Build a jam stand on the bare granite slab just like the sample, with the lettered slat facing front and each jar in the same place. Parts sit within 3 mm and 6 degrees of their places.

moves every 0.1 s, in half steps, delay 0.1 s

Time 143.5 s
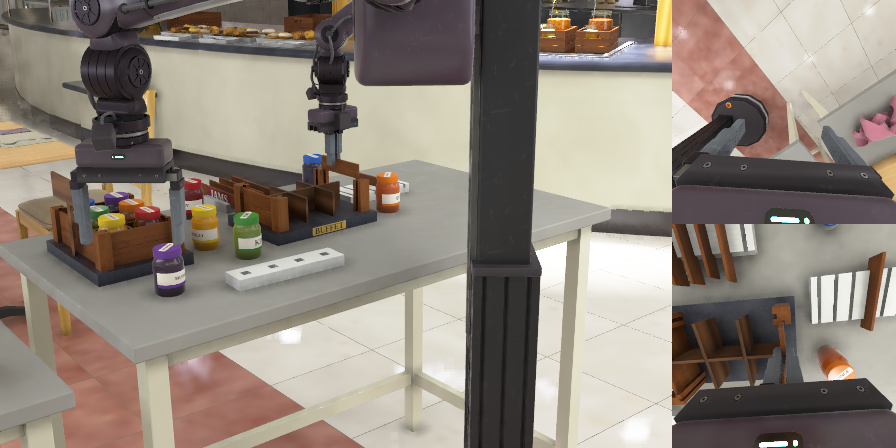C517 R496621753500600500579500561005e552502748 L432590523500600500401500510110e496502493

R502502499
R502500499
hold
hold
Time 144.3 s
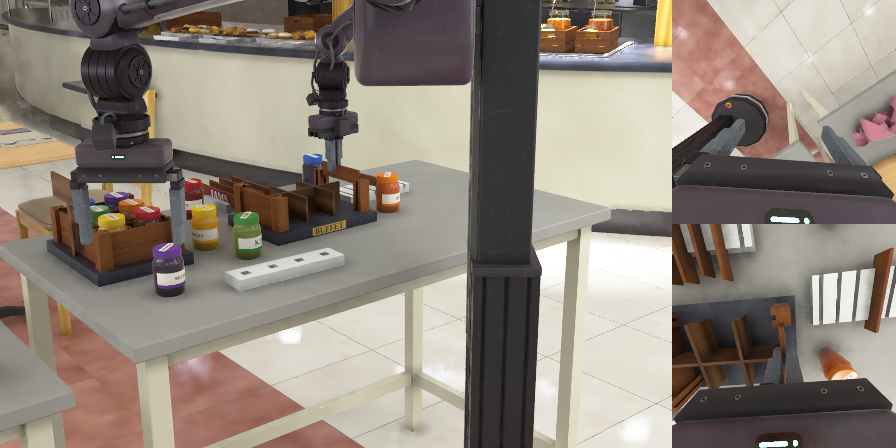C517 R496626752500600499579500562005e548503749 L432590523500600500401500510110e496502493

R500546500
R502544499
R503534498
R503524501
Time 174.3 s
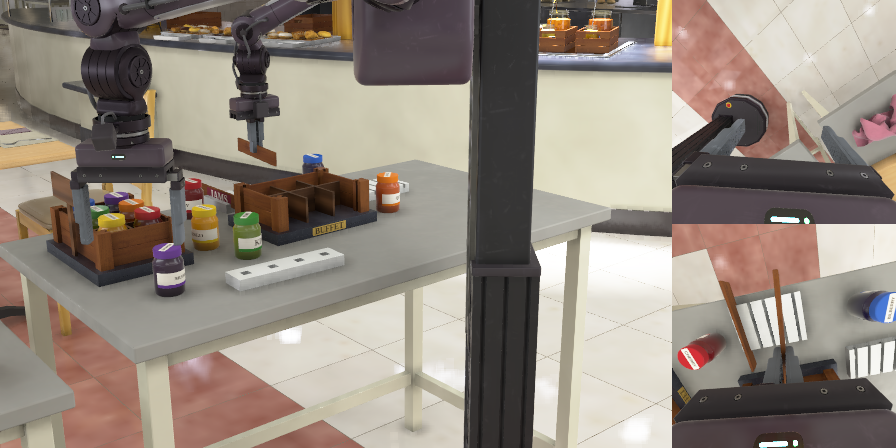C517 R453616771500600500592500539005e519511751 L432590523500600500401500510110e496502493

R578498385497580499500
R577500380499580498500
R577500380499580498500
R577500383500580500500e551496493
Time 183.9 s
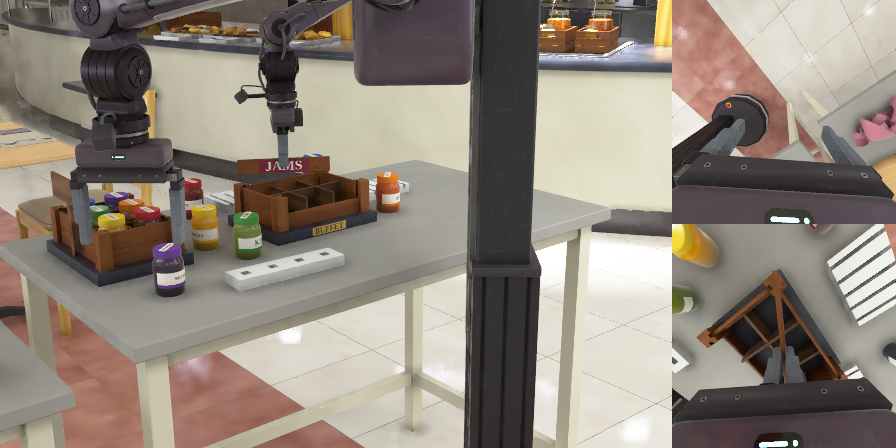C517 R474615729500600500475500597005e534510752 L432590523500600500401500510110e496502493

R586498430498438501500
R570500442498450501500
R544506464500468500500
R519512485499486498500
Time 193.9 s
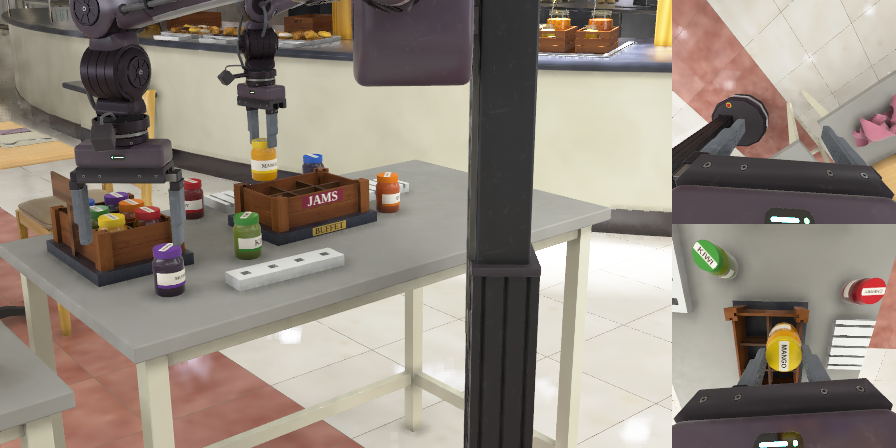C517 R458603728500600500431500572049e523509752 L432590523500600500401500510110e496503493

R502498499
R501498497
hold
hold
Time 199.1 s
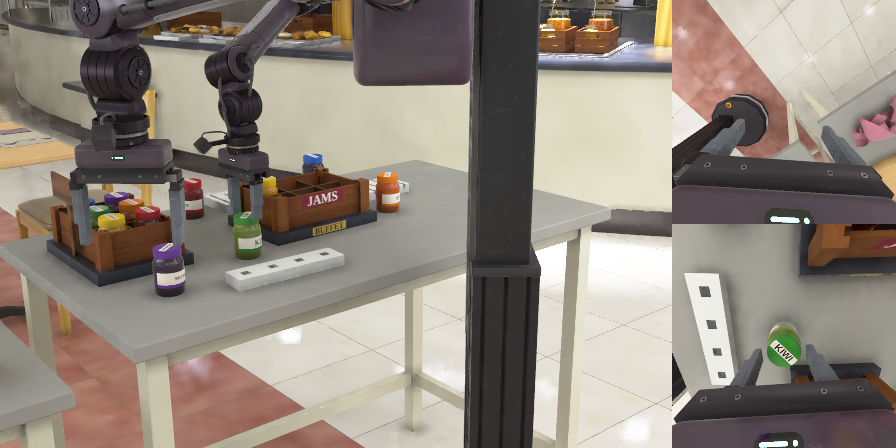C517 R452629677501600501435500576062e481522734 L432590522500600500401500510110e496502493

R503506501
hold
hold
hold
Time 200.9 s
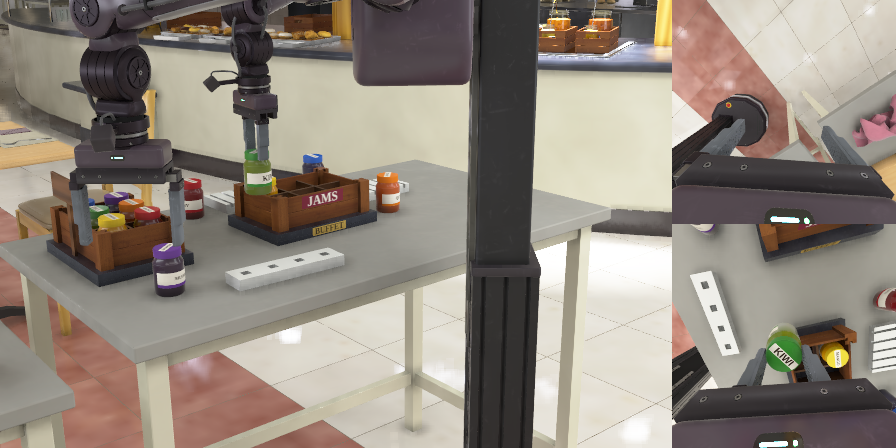C517 R459599700500600500457500591049e509509750 L432590523500600500401500510110e496503493

R540488617502540499500
R539496618502540499500
R538498616500538500500
R536506603500534500500
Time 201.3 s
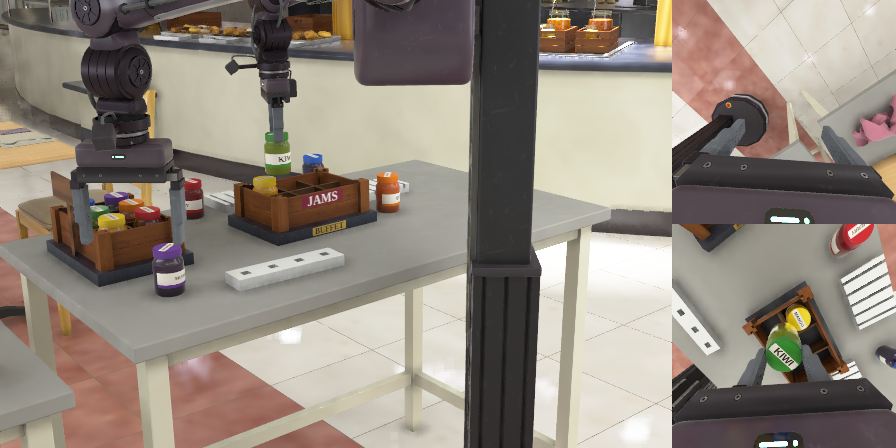C517 R469598730501600499490501600049e533509752 L432590523500600500401500510110e496502493

R531514585502528499500
R518520550502518499500e518504495
R509522521e501506497
R502512503501502502500e499502498
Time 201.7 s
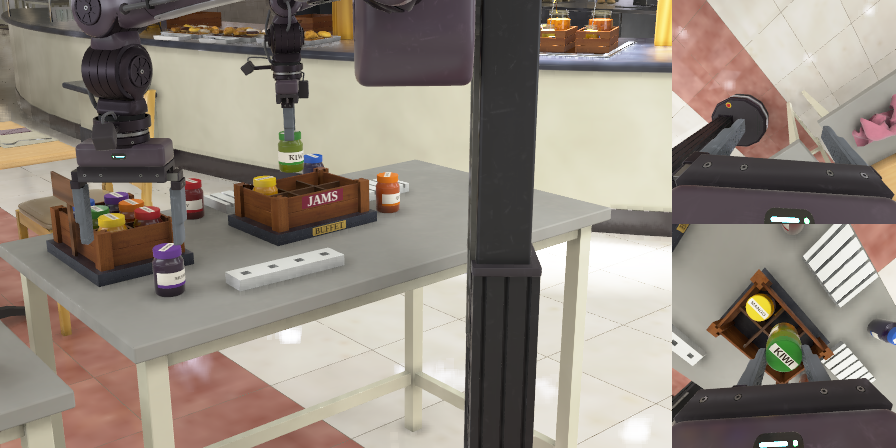C517 R472603739501600500502500600049e540509751 L432590523500600500401500510110e496503493

Re497502499
hold
hold
hold
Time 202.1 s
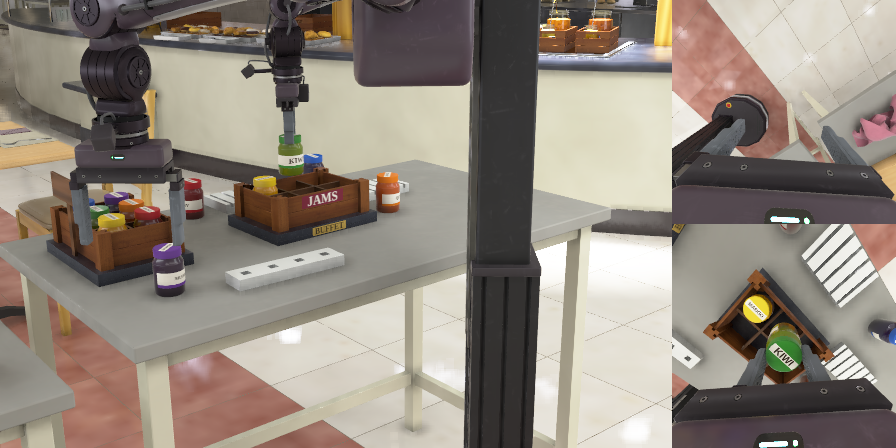C517 R472603739501600500502500600049e540509751 L432590523500600500401500510110e496503493

hold
hold
R501498497
hold
R503496498
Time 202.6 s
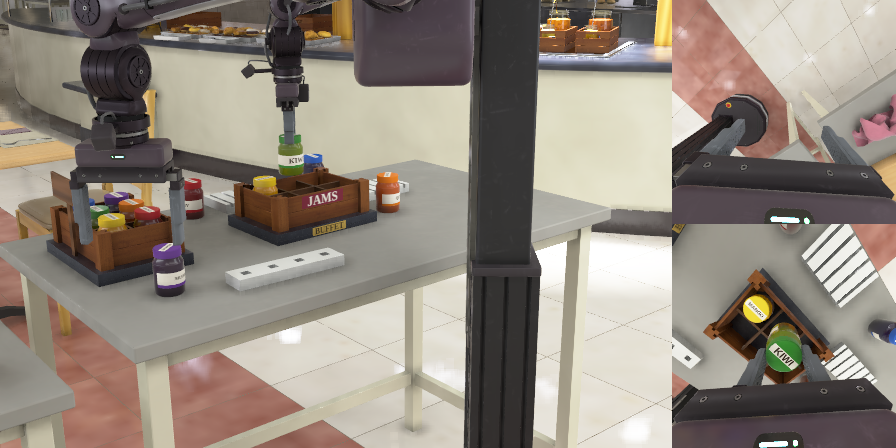C517 R472603739501600500502500600049e540509751 L432590523500600500401500510110e496503493

hold
hold
R502510499
R502526499
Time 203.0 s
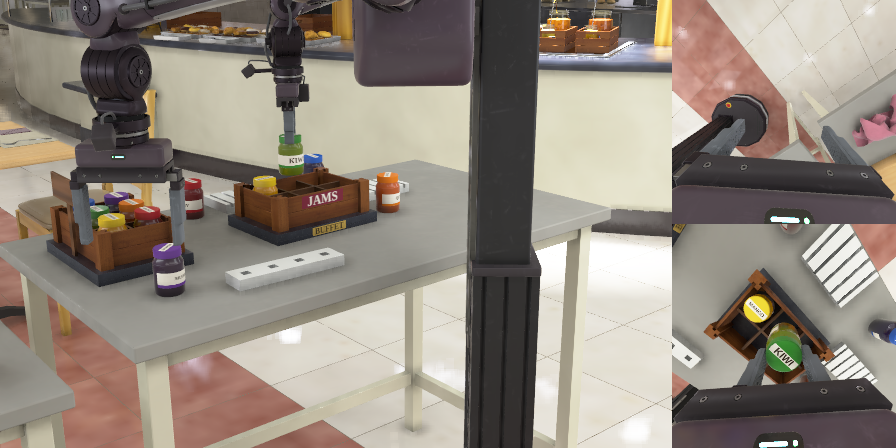C517 R472603739500600500502500600049e540509751 L432590523500600500401500510110e496503493

R502542499
R503552498
R503556498
R504554499
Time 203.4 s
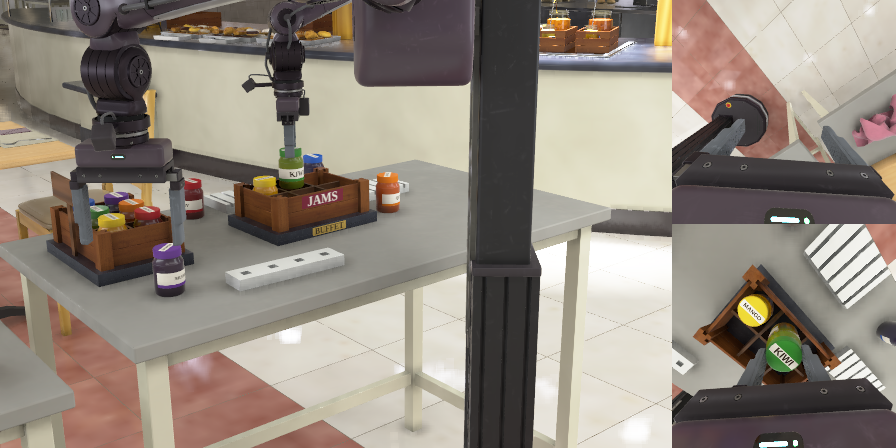C517 R472614739501600500502500600049e535510752 L432590523500600500401500510110e496503493

R504544499
R502530499
R502516499
R503508498500500500513
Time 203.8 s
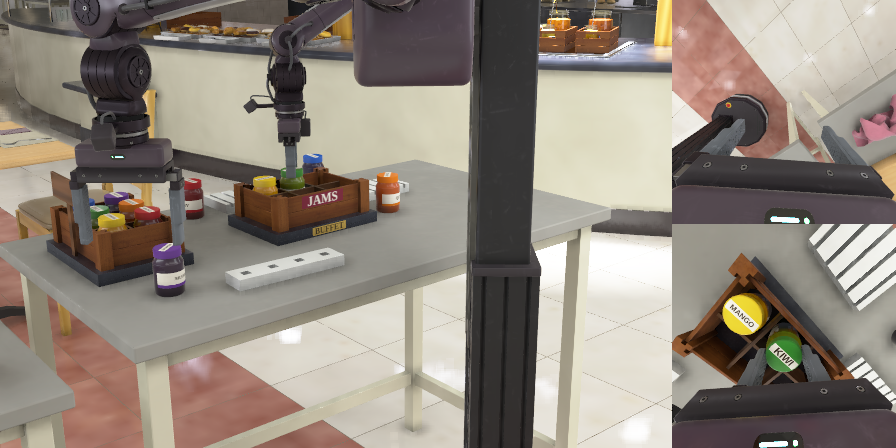C517 R472624739501600500502500600049e531510752 L432590523500600500401500510110e496503493

R503504498
R502500499
hold
hold
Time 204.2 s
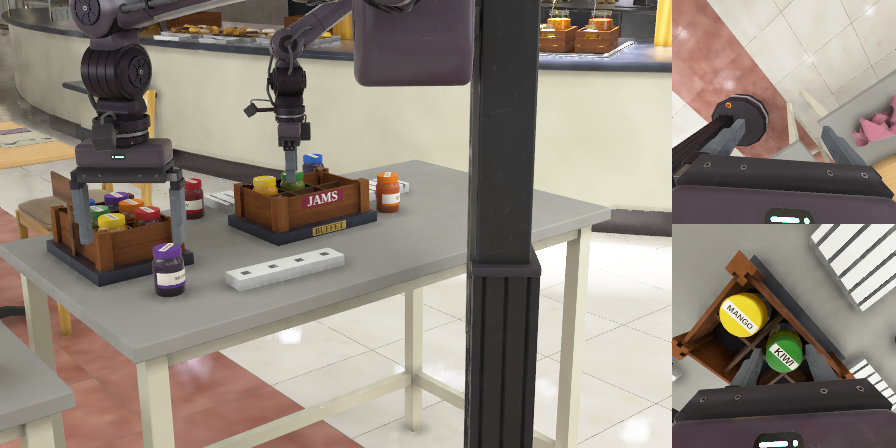C517 R472624739501600500502500600062e531511752 L432590523500600500401500510110e496503493

hold
R502482499
R503466501
R503462505
R505466516
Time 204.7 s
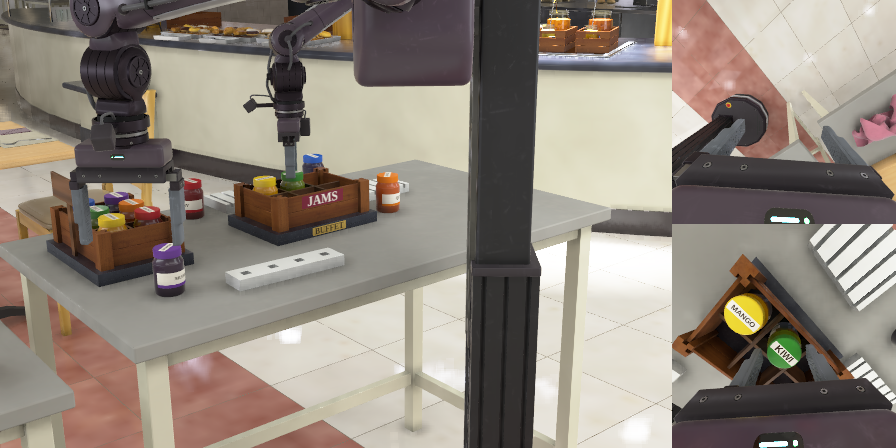C517 R472620739501600500502500600062e534510752 L432590523500600500401500510110e496503493

R509478551
R515494588
R518500612500498500500
R521500627
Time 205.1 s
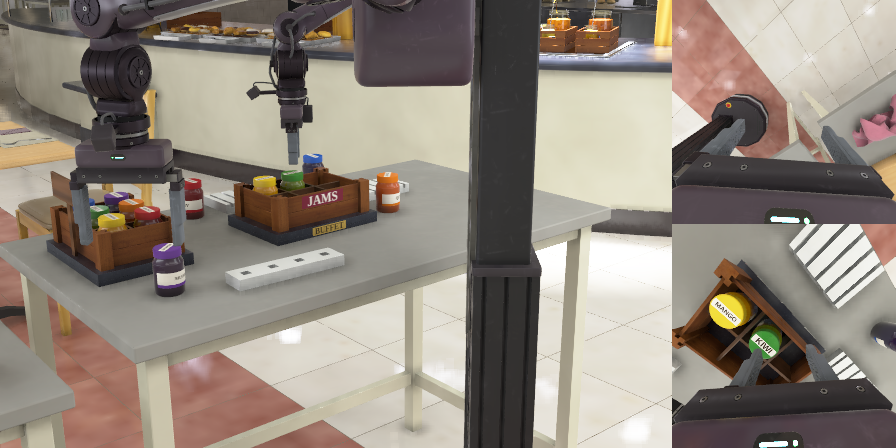C517 R474616753501600500502500600062e538509751 L432590522500600500401500510110e496503493

R524500632500498500500
R523498631
R522498629
R520502626
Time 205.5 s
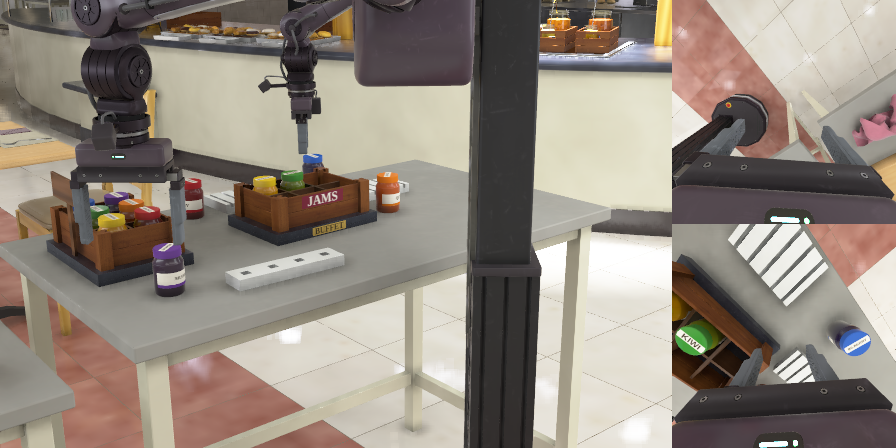C517 R479616782501600499500501600062e533509752 L432590523500600500401500510110e496503493

R520516616502498499500e425516501
R518530601e407526493
R508530567e425526491
R506528527e458522491
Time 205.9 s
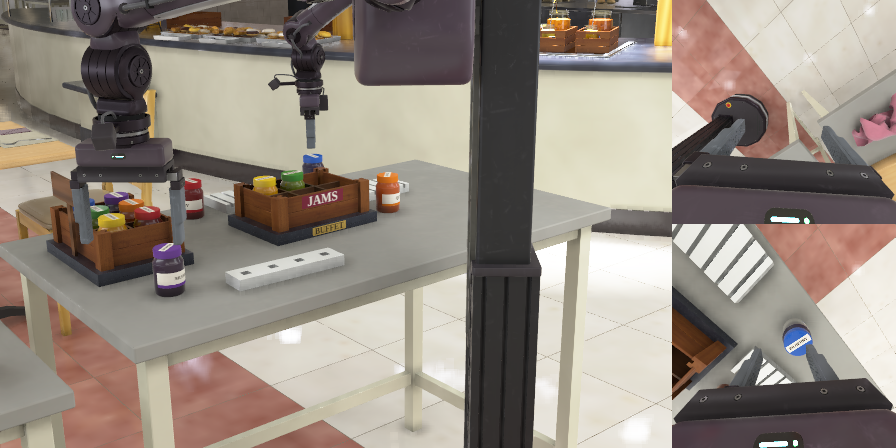C517 R482622807501600499499501600062e516515751 L431590523500600500401500510110e496503493

R504514507e483512496
R506504498501500502500e494504499
Re497504499
hold
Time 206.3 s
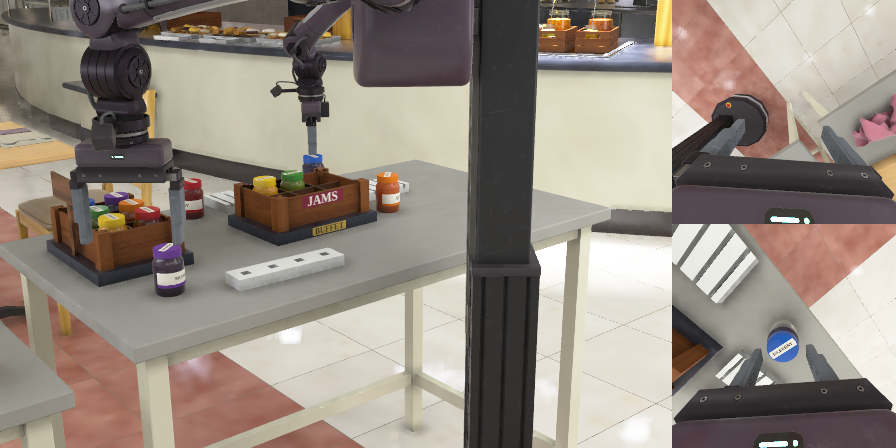C517 R483624808501600499499501600062e515516750 L432590523500600500401500510110e496502493

hold
hold
hold
R502496496
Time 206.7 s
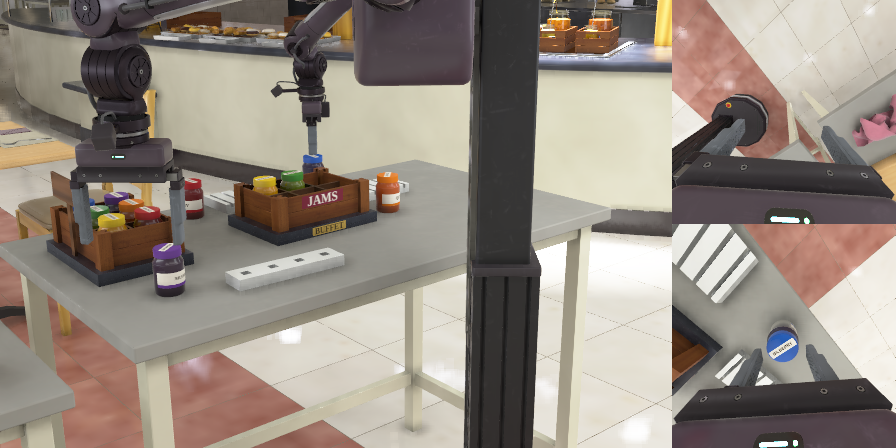C517 R483624808501600499499501600062e515516750 L432590523500600500401500510110e496502493

R502494496
hold
hold
hold
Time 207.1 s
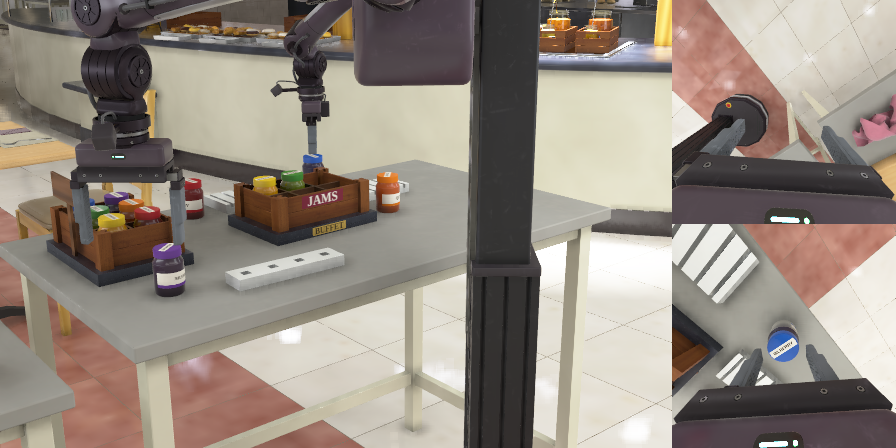C517 R483624808500600499499501600062e515516750 L432590523500600500401500510110e496502493

R502510496
R502522496
R501524497
R502520496500500500476
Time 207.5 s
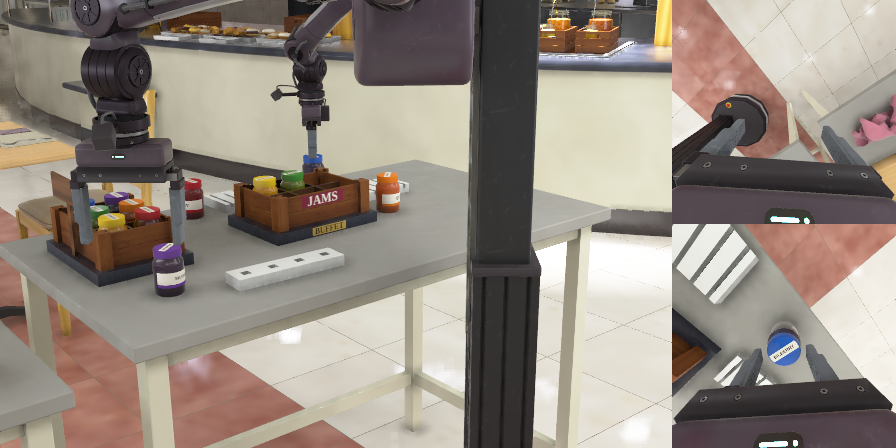C517 R482628808501600499499501600062e513518750 L432590523500600500401500510110e496502493

R502512496
R502504499
R502500499
hold
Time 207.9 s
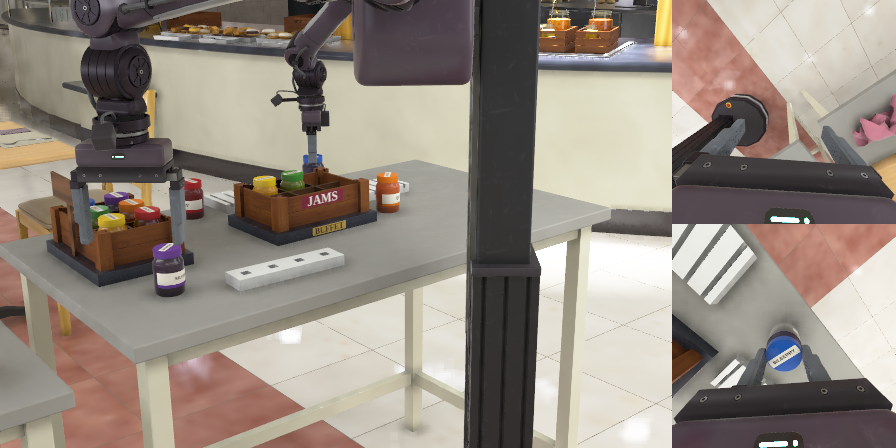C517 R482630808501600499499501600049e512520749 L432590523500600500401500510110e496502493

hold
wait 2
R503486498
R503470498
R502434499503500501500
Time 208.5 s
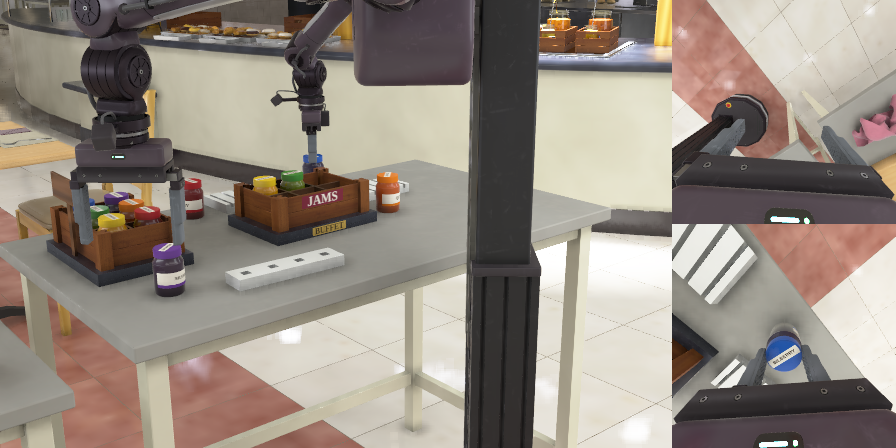C517 R483628808501600499499501600049e514518750 L432590523500600500401500510110e496503493

R501400494501502502500
R504386483500510500500
R504396466500522500500
R506430432498546501500
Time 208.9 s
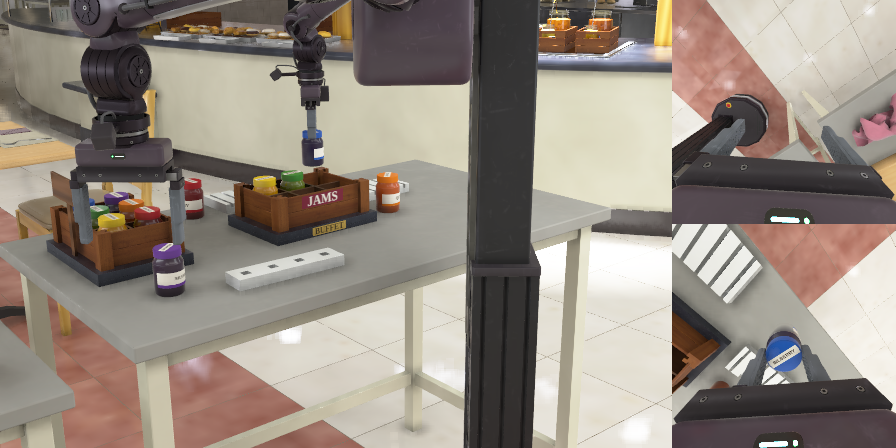C517 R483606805501600501507499600049e528510752 L432590523500600500401500510110e496503493

R508462399498570501500
R509482382498582501500
R509492375498588501500e570520483
R510496372498590501500
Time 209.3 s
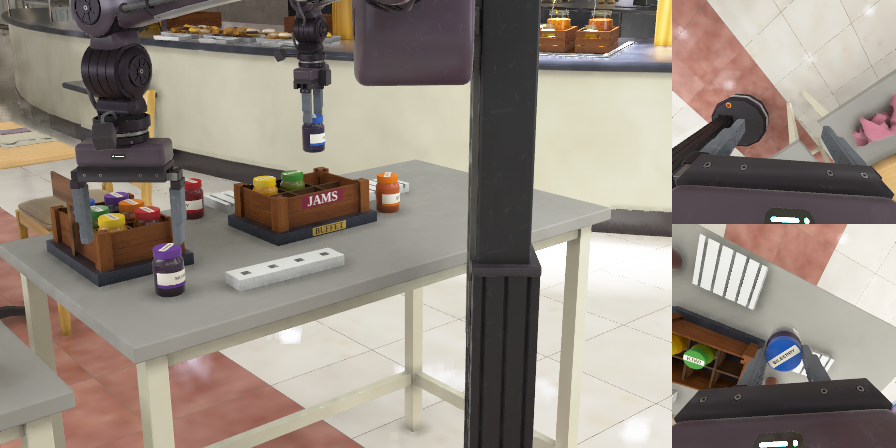C517 R485601784500600500555500583049e548512749 L432590523500600500401500510110e496502493

R507496371498590501500
R510498379497584499500e531500489
R507498390498576501500e518478495
R506502422498556501500e509472499
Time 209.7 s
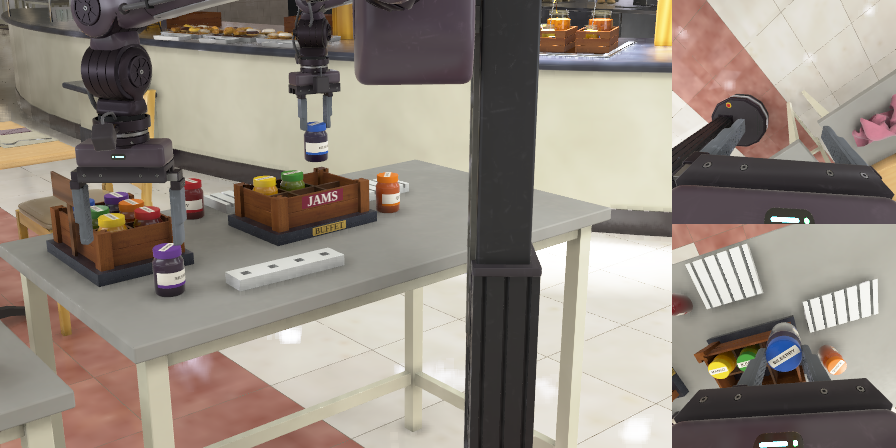C517 R486601757500600500595500532049e556511746 L432590523500600500401500510110e496502493

R504510459498528501500e497482502
R503510486497510499500e491494504
Re491498504
hold
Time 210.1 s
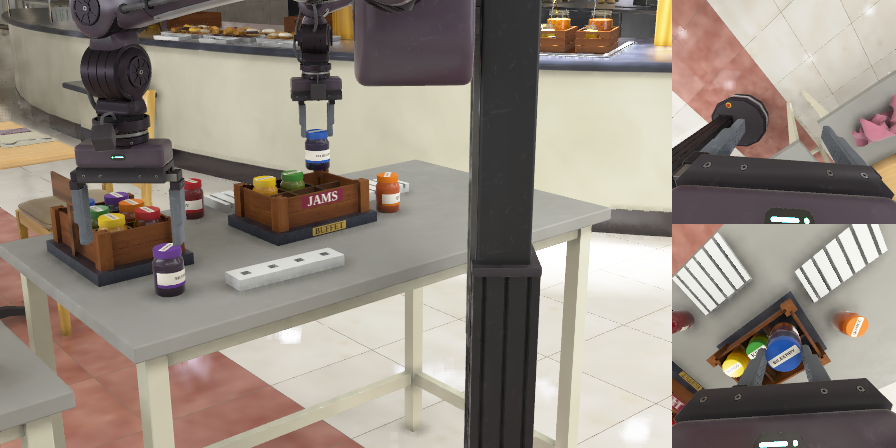C517 R487603749500600499599500512049e556509746 L432590523500600500401500510110e496502493

hold
hold
hold
hold
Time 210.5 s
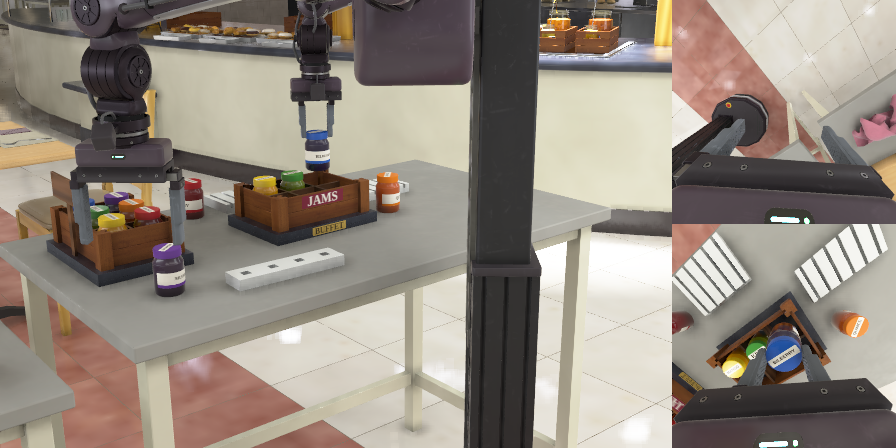C517 R487603749500600499599500513049e556509746 L432590523500600500401500510110e496502493

hold
hold
R504510499
R504526499
R502540499
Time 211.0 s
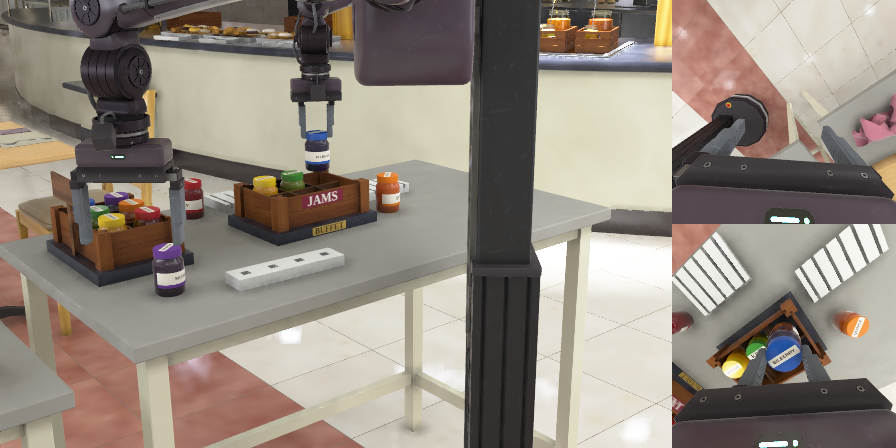C517 R487605750500600499599500512049e555509747 L432590523500600500401500510110e496502493

R502550499
R503556501
R502554499
R503542498
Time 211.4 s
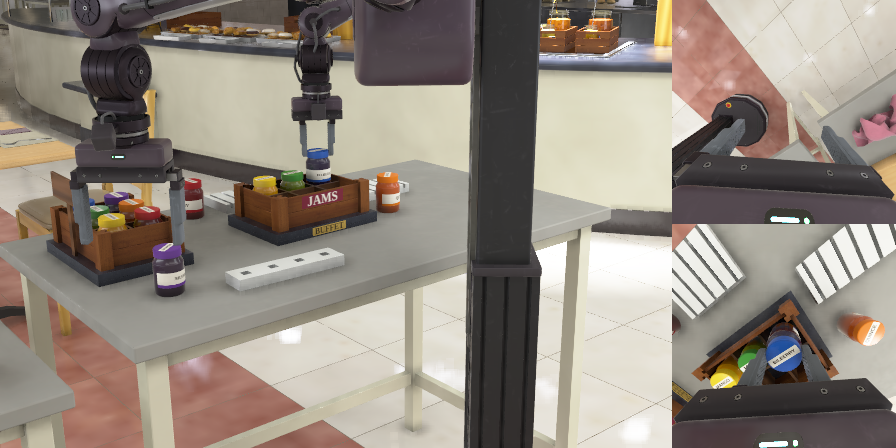C517 R487617750500600499599500513049e549508749 L432590523500600500401500510110e496502493

R503530501
R503518498
R502508499501500502513
R502502499
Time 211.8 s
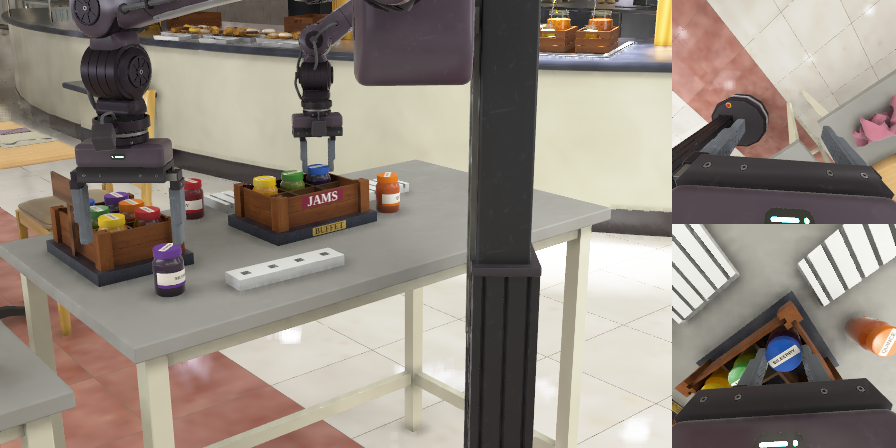C517 R487624750499600499599501513049e546509750 L432590523500600500401500510110e496502493

R502500499
hold
hold
hold
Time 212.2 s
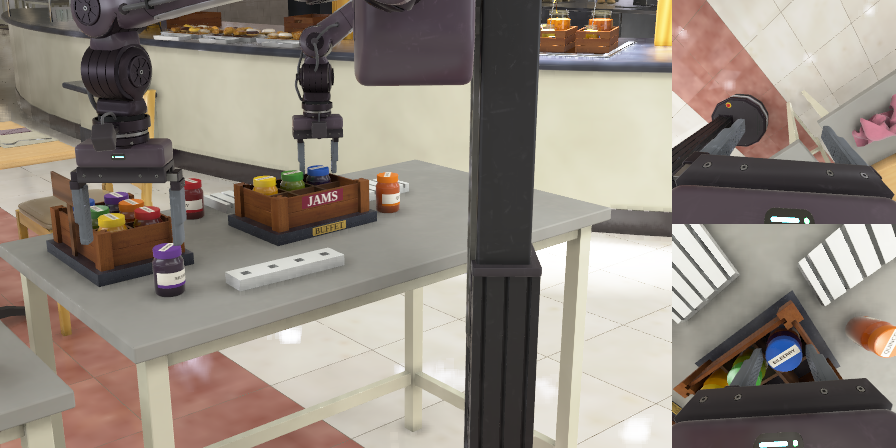C517 R487624750499600500599501513062e546509750 L432590523500600500401500510110e496502493

hold
hold
R502480499
R502464499
R497462499e513504494
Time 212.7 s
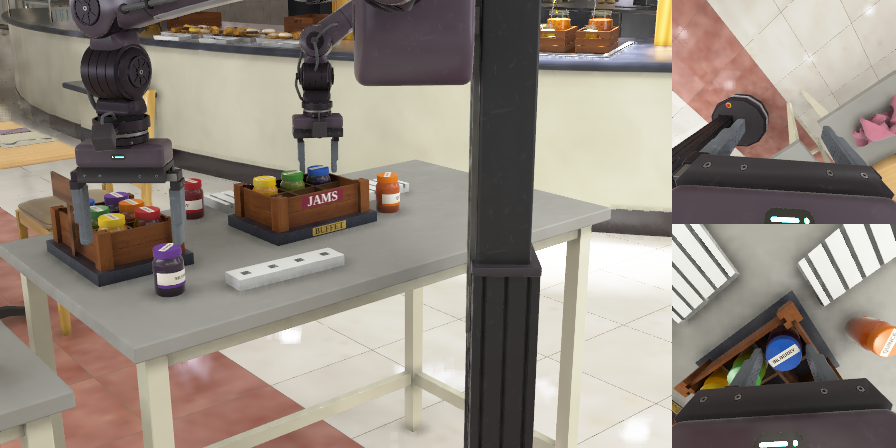C517 R487621750499600499599501513062e549508749 L432590523500600500401500510110e496502493

R483470499e496508501
R445482500
R406494499499498498500
R379500498501496497500
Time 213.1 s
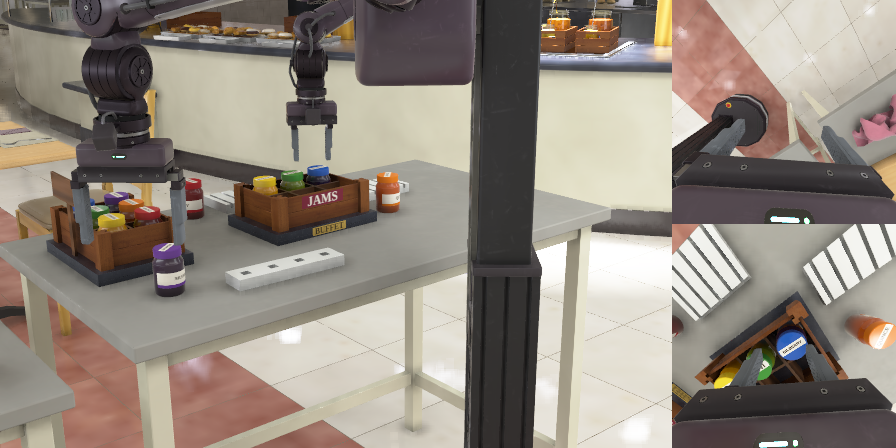C517 R475616750499600499599501513062e539509751 L432590523500600500401500510110e496502493

R369500500502496499500
R366498499
R369498497500498500500e364504479
R369496497501496502500e363502465
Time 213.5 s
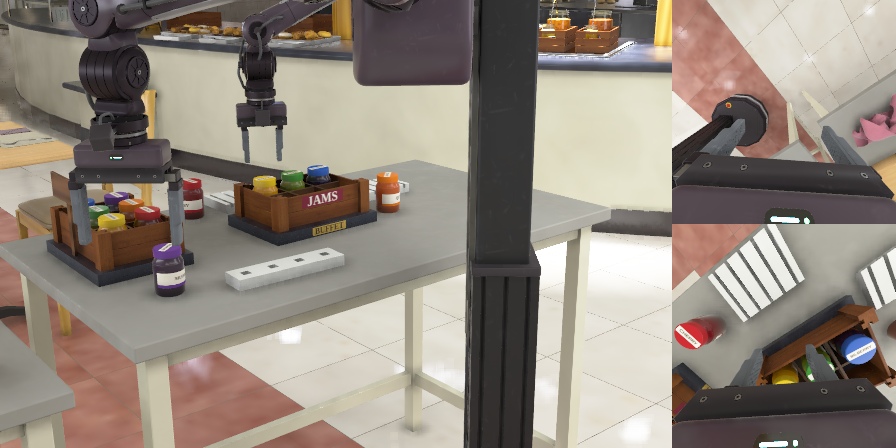C517 R445617749501600499599499515062e509511750 L431590523500600500401500510110e496503493

R369498500501496502500
R380516499
R395530499501498502500
R434534498
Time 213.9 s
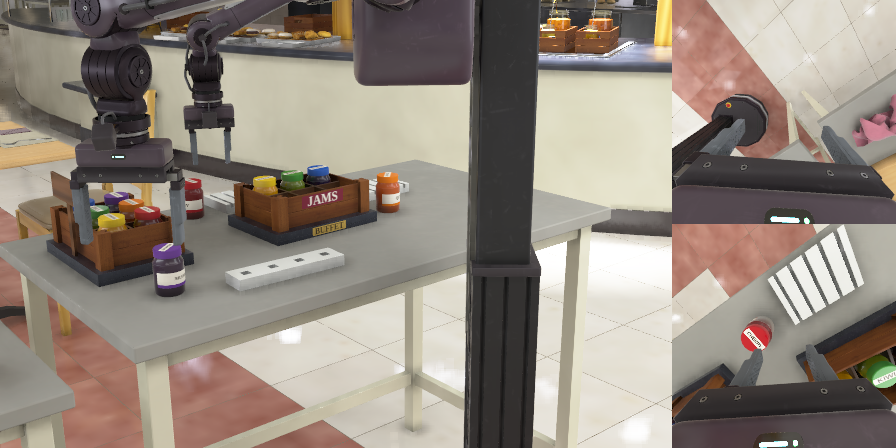C517 R417620749500600499598500517062e482515736 L431590523500600500401500510110e496502493

R474530500
R498518504
hold
hold
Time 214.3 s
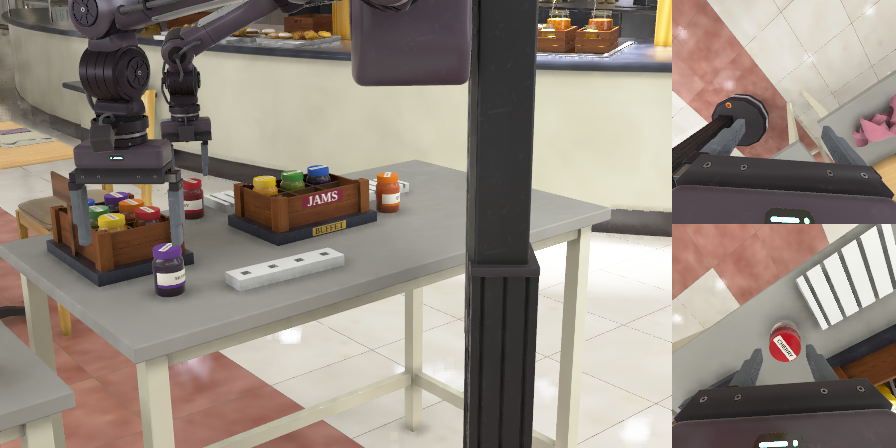C517 R413624749500600500598500518062e478519732 L432590523500600500401500510110e497503493

hold
hold
hold
hold
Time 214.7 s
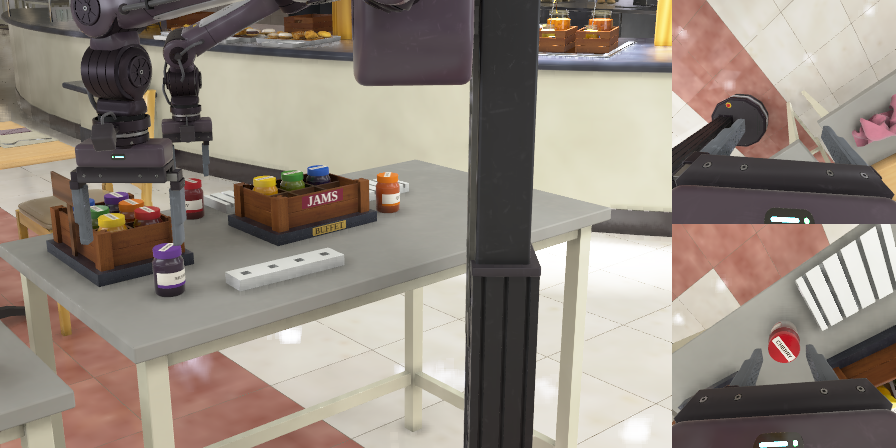C517 R413624749500600500598500518062e478519731 L431590523500600500401500510110e496502493

R506498501
hold
hold
hold
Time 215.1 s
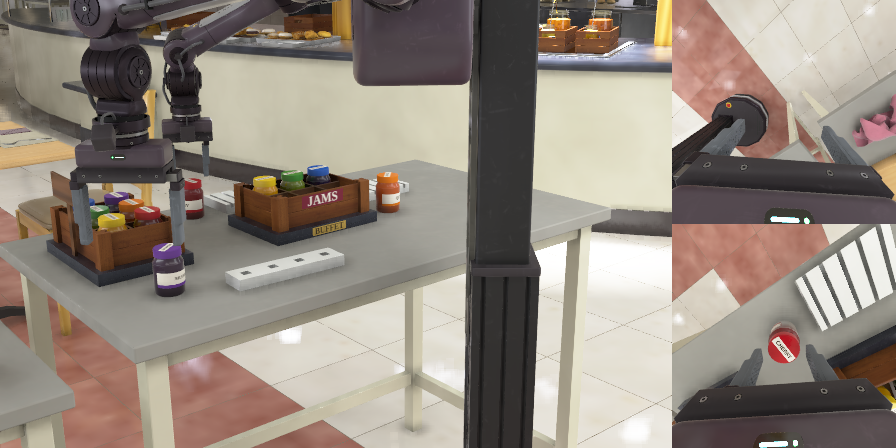C517 R413624749500600500598500518062e478519732 L432590523500600500401500510110e497503493

R502510499
R503522498
R503524498
R503520498500498500476
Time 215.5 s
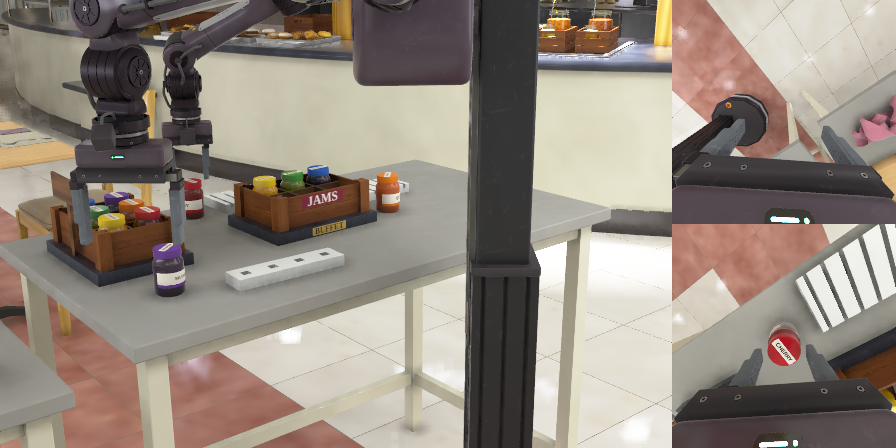C517 R413628749500600500598500518062e476522730 L432590523500600500401500510110e496503493

R504512499
hold
hold
hold
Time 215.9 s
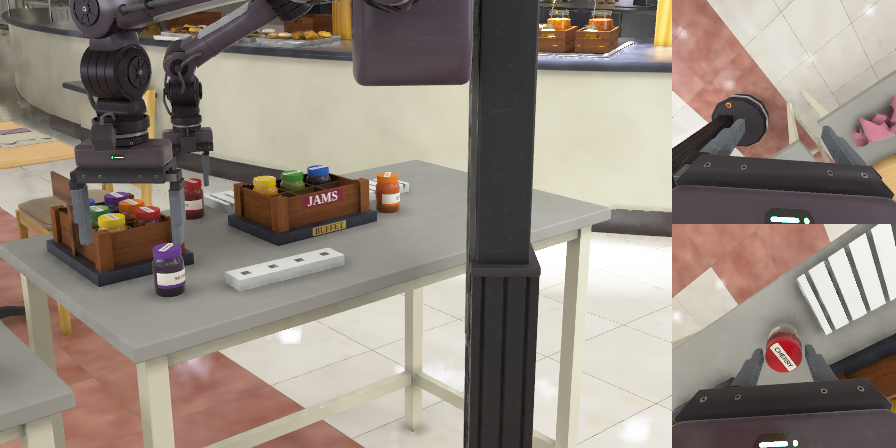C517 R413630749500600500598500519049e476523729 L432590523500600500401500510110e496503493

hold
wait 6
R504490499
R504482499
R503462498
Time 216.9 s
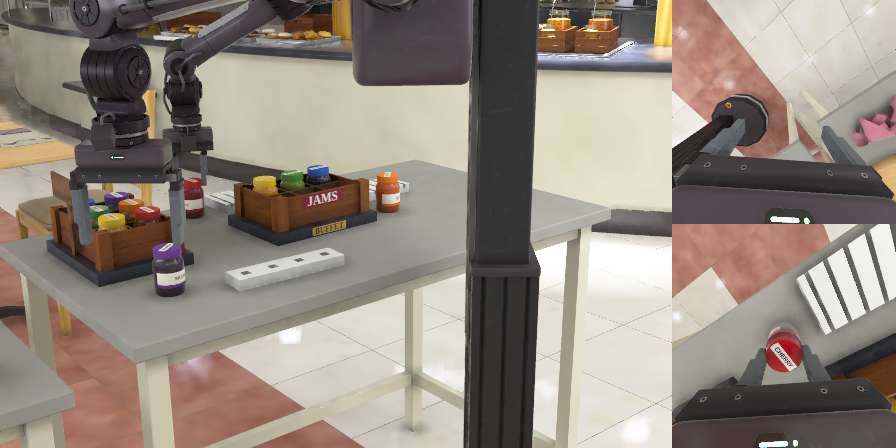C517 R413629749500600500598500519049e477522730 L431590523500600500401500510110e496503493

R505444497
R509430496500496500500
R521428489499488498500
R545430471500468500500
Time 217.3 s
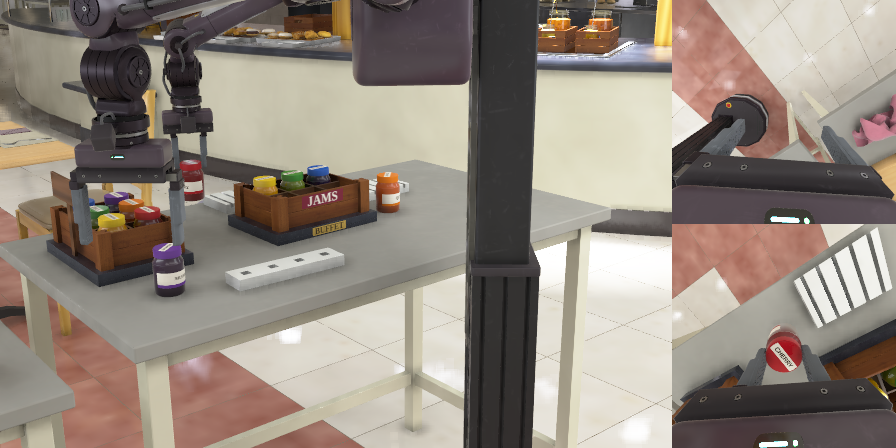C517 R415615748500600500597500523049e482513736 L432590523500600500401500510110e497503493

R570432454500446500500
R592432440500430500500
R604436432499422498500
R609454429499418498500
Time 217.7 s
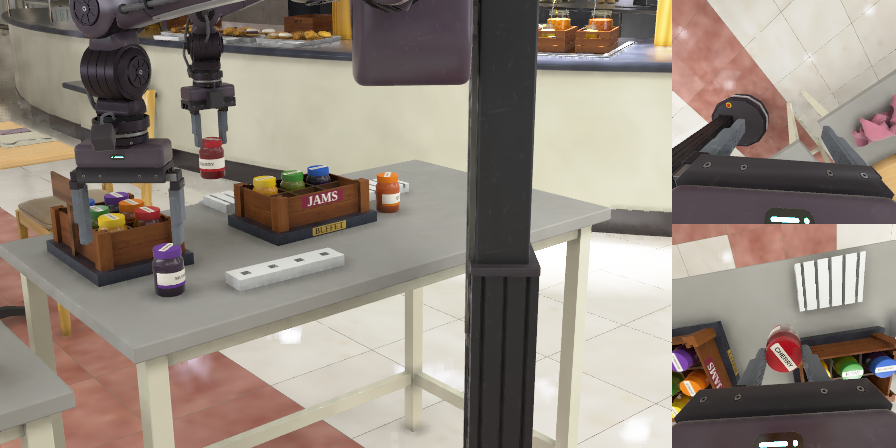C517 R434601736500600501574499567049e502505747 L432590523500600500401500510110e497503493

R608474427499416498500
R606490428499416498500
R606498431499418498500
R596506438499428498500
